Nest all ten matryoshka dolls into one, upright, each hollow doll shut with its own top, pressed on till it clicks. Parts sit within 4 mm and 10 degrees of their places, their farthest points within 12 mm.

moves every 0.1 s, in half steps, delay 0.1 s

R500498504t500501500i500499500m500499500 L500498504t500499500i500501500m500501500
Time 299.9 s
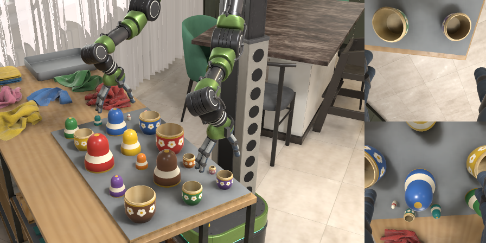C528 R435702666500600500416500446126t500425646i512574647m488574647e462622729 L530702565500600500584500554126t500575645i512426647m488426647e539629638

R490486495498504504500t500509500i500491500m500491500 L497490492496496500500t500491500i500509500m500509500
R474466481498512511500t500512500i500488500m500488500 L494478476487490501500t500488500i500512500m500512500
R445432466494528520500t500511500i500489500m500489500 L486456449472478501500t500489500i500511500m500511500
R413400458491544530500t500510499i500490499m500490499 L481436427459466503500t500489500i500511500m500511500
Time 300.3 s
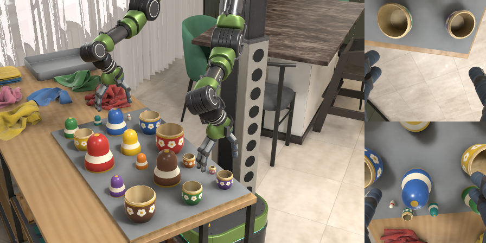C528 R432699664497600499414497449112t500435646i512564647m488564647e462621728 L529700563500600496582502557113t500566646i512436647m488436647e539629637

R381372470488566536500t500511500i500489500m500489500 L475414409447450506500t500489500i500511500m500511500
R353348493487588542500t500511500i500489500m500489500 L472398401439438509500t500489500i500511500m500511500
R341342531486606540500t500512500i500488500m500488500 L473390410437428512500t500489500i500511500m500511500
R340344570484616534500t500511500i500489500m500489500 L474390424439424516500t500489500i500511500m500511500
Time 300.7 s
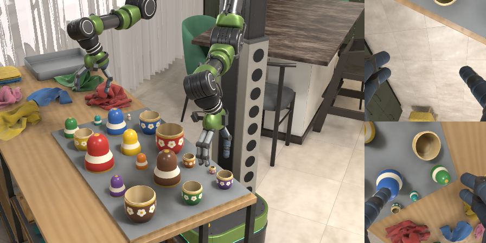C528 R411678659475597499404475487087t500447646i512551647m488551647e458620729 L525686546502594466562525574088t500553646i512448647m488448647e538627636

R350360611483622525500t500503500i500498500m500498500 L479396445443422518500t500499500i500501500m500501500
R365374645481626519500t500516498i500488499m500488499 L482400461448422522500t500490499i500508499m500508499
R384390675480630513500t500502500i500498500m500498500 L485408481451422524500t500497500i500504500m500504500
R405404695477632508500t500516498i500487499m500487499 L487412494456422528500t500496500
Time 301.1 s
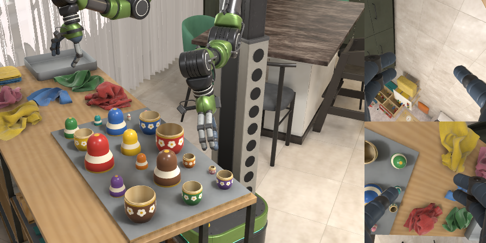C528 R388656674464593510419464547071t500456646i512544647m488544647e451622738 L521671536513581443527552581075t500547646i512454647m488454647e537627636

R428418713474634500500t500497500i500501500m500501500 L485420510463422531500t500490499i500508500m500508500
R450432725471636495500t500497500 L483424521467422533500t500499500i500501500m500501500
R478444731467636493500 L478430533472424537500
R502458732463636491500 L475434542476424540500
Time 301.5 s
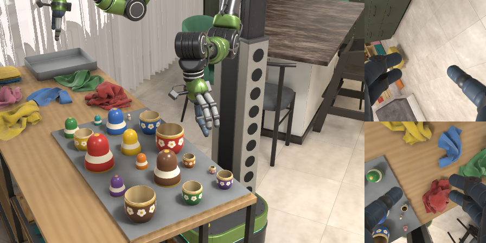C528 R373640713478595521488476596062t500460645i512539646m488539646e446628754 L518655536530570435476572565060t500538645i512461647m488461647e535629638

R523470716462626489500 L471440555481426544500i500498500m500498500
R539482689464612488500 L468444561486428545500
R543490648471590488500 L462450570491430549500
R540496605477566491500 L456454576497432550500
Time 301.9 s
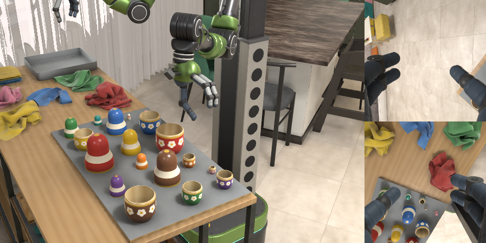C528 R377635748496600507555496584065t500458645i512540646m488540646e450636773 L513645545540572442435566538065t500542646i512459647m488459647e534631642

R529500563487542494500 L450462585502432551500
L444466591508434552500
R507500510 L439472601513438553500
L435474609518440553500
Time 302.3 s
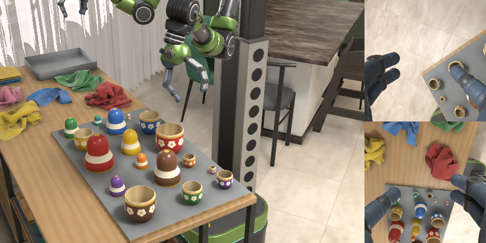C528 R381635759500600499573501568065t500458645i512541646m488541646e456640780 L504639560536584458410542507065t500542646i512459647m488459647e533633645

L432480620523444554500
L432484630529446553500
L436486629533452548500
L445490621533458540500
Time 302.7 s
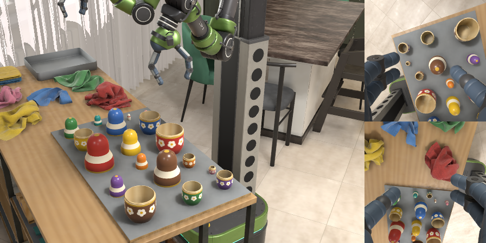C528 R381635759500600500573500568065t500458645i512541646m488541646e456640780 L492636580518596479403514480065t500542646i512459647m488459647e532636651

L458494601531468533500
L471498576524476523500
L484500549517486515500
L492500524
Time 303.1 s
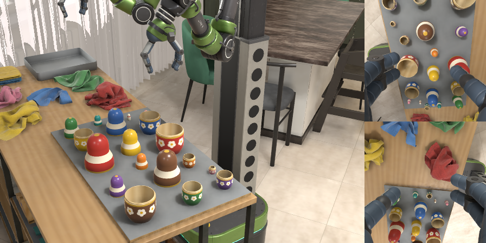C528 R381635759500600500573500568065t500458645i512541646m488541646e456640780 L485635596503600496407502464065t500542646i512459647m488459647e533639657

L499500510
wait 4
R502498503 L504498502
R505498504 L506498501
hold
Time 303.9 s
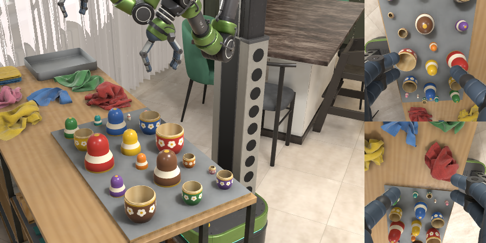C528 R381635759500600500573500568065t500458645i512541646m488541646e456640780 L484635599500600500408500462065t500542646i512459647m488459647e534639658

hold
hold
hold
B500503500
B498512500
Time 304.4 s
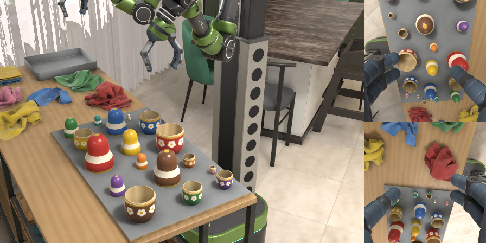C528 R381635759500600500573500568065t500458645i512541646m488541646e456640780 L484635599500600500408500462065t500542646i512459647m488459647e534639658

B496524500
B495536500
R512492490 B494545500
B493553500
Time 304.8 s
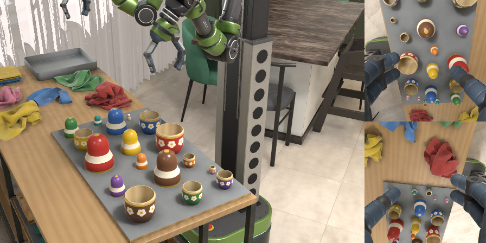C528 R386636754500600499573500568065t500458645i512541646m488541646e462640773 L489635594500600499408500462065t500542646i512459647m488459647e540639651

B492558500
B491561500
B491561500
B492558499
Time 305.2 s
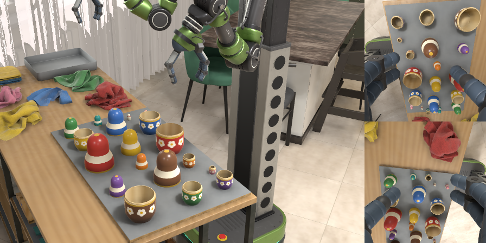C528 R403635734500600500573500568065t500458645i512541646m488541646e477640755 L506635573500600500408500462065t500542646i512459647m488459647e555639633

B493553499
B493546500
B495537501
B496526500
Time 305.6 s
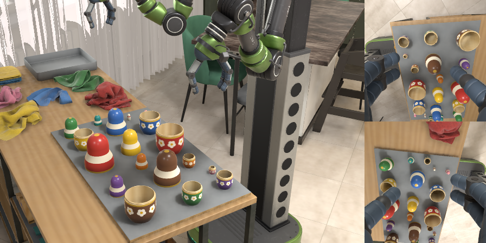C528 R419635716500600500573500568065t500458645i512541646m488541646e492640738 L521635556500600500408500462065t500542646i512459647m488459647e570639615

B498514500
hold
hold
hold
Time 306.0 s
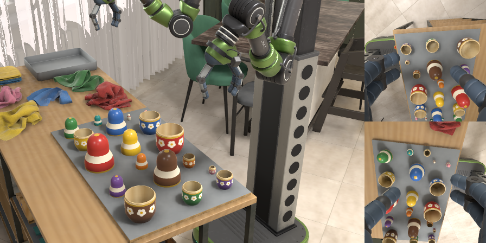C528 R423635710500600500573500568065t500458645i512541646m488541646e497639732 L526635550500600500408500462065t500542646i512459647m488459647e575639610

hold
hold
hold
R505500497 L506502498
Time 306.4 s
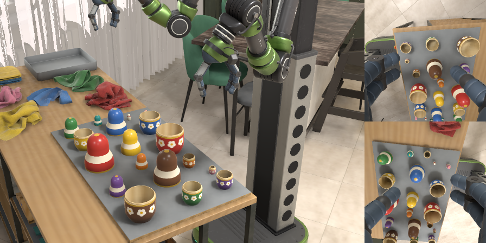C528 R422635712500600500573500568065t500458645i512541646m488541646e497640732 L525635552500600500408500462065t500542646i512459647m488459647e575639610

R503510501e497510499 L501510502e499510498
R500524504e497524499 L500522504e499524498
R499538506e497538499 L499536506e498538497
R499550503e500548500 L499548503e500548500
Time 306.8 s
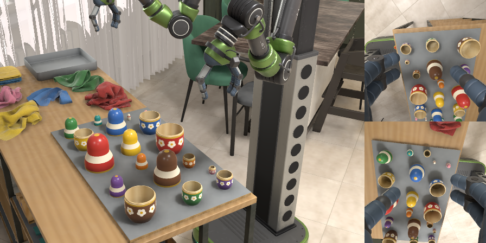C528 R423637711500600500573500568065t500458645i512541646m488541646e497641732 L526637551500600500408500462065t500542646i512459647m488459647e575641610

R501560502e506554501 L503562501e503554505
R503562501e507556500 L504564500e503556505
R503558501e503554501 L504560500e502554503
R503552501e500552500 L503552501e499552498
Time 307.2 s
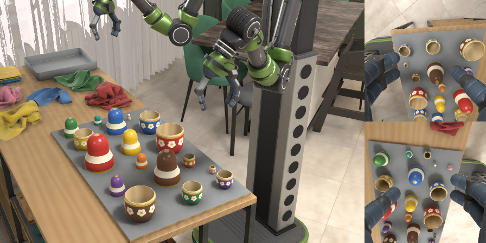C528 R423647711500600500573500568065t500458645i512541646m488541646e498650732 L525647551500600500408500462065t500542646i512459647m488459647e576650611

R503548501e497552499 L501548502e498550497
R501550502e497552499 L501548502e498552497
R501550502e497552499 L501550502e498552497
R501552502e499554498 L501552502e499552498
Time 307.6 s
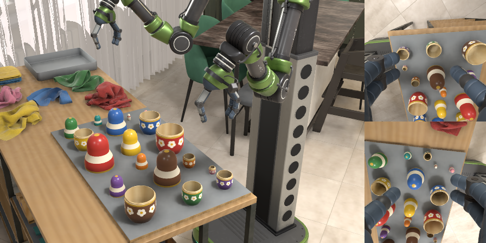C528 R423654711500600500573500568065t500458645i512541646m488541646e498659732 L526655551500600500408500462065t500542646i512459647m488459647e576659611

R503552501e500552500 L501552502e499552498
R504548502e497552499 L503550501e499550498
R504550502e499552498 L503550501e499552498
R501552502e497552499 L503552501e499552498
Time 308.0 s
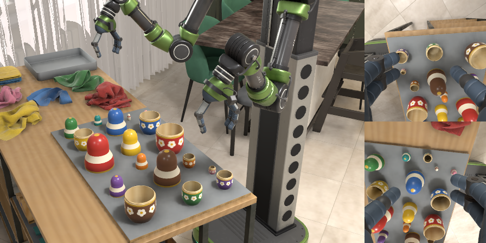C528 R423665711500600500573500568065t500458645i512541646m488541646e498668732 L525665551500600500408500462065t500542646i512459647m488459647e576668611

R501552502e497552499 L501550502e499552498
R501552502e499552498 L501552502e499552498
R503550501e497552499 L501550502e499552498
R503544501e494550499 L501544502e497550495
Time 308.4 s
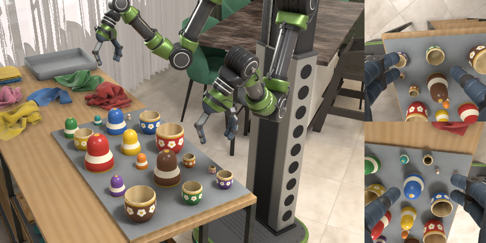C528 R423674711500600500573500568065t500458645i512541646m488541646e498677732 L525673551500600500408500462065t500542646i512459647m488459647e576677611

R503532501e489542498 L503532501e495542492
R501516502e490526499 L503518501e495526492
R501506502
hold
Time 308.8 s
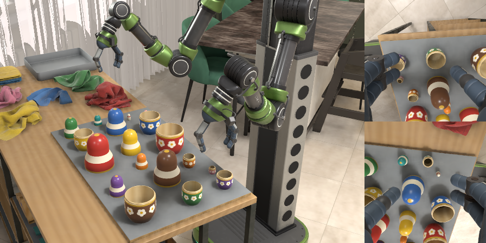C528 R423679711500600500573500568065t500458645i512541646m488541646e497684732 L525680551500600500408500462065t500542646i512459647m488459647e575684610

hold
R508508516500504500500 L493504522500504500500
R513518532500506500500 L481510541500510500500
R523530554500512500500 L465516568500518500500
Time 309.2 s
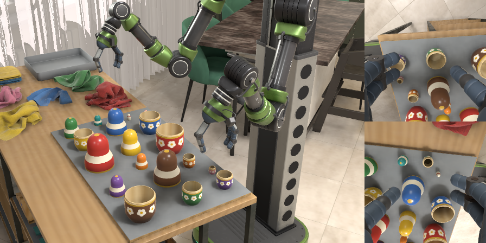C528 R423680712500600500574500568065t500458645i512541646m488541646e497685732 L525680551500600500407500462065t500542646i512459647m488459647e575684610

R530538571500516500500t500504500i500496500m500496500 L453520590500524500500t500496500i500504500m500504500
R536546589500522500500t500512500i500488500m500488500 L445524607500528500500t500488500i500512500m500512500
R541550600500524500500t500512500i500488500m500488500 L440528617500532500500i500512500m500512500
R543554603500526500500t500512500i500488500m500488500 L438530621500534500500t500488500i500512500m500512500
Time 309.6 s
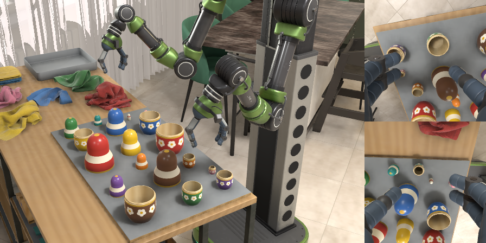C528 R427686722500600500579500561058t500462645i512537647m488537647e505688736 L518683565500600500403500474058t500538646i512463647m488463647e575687618

R543554603500528500500t500511500i500488500m500488500 L436530622501536502500t500487500i500512500m500512500
R541552597502526499500t500508498i500494499m500494499 L436530622501536502500t500488500i500512500m500512500
R538546588502524499500t500502500i500498500m500498500 L436530622501536502500t500491497i500507498m500507498
R531538570502520499500t500505499i500496499m500496499 L436530622501536502500t500497500i500503500m500503500
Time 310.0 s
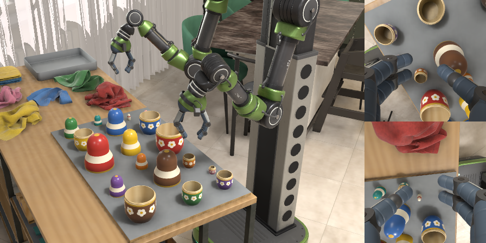C528 R434695740500600499588500548030t500476645i512523646m488523646e518692740 L507689585500600499400500494028t500522646i512477647m488477647e575690627

R525528553500516500500t500515495i500487496m500487496 L438530621503536501500t500493498i500505499m500505499
R516516532t500502500i500498500m500498500 L438530621503536501500t500484494i500512496m500512496
Rt500509497i500492498m500492498 L438530621501536502500t500499500i500501500m500501500
R503500505503502501500t500493503i500505502m500505502 L436530622501536502500t500505502i500498501m500498501
